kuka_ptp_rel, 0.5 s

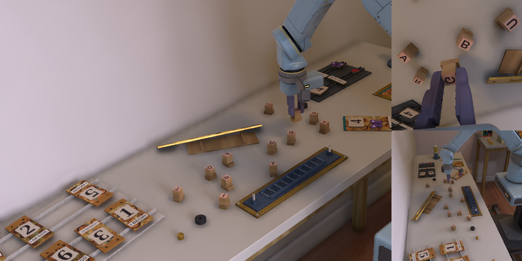R joints -17 40 -23 104 10 47 -13, 570 6 87, 1 0 -100, 31 95 0, 16. Torso joints 499. Camera -297 951 788, 70 -51 -50, -63 -77 -11

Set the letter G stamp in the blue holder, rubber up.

PTP_REL {A1 -18.00, A2 -3.73, A3 -14.60, A4 15.99, A5 16.48, A6 -5.52, A7 41.22}
GRIP(0.1)
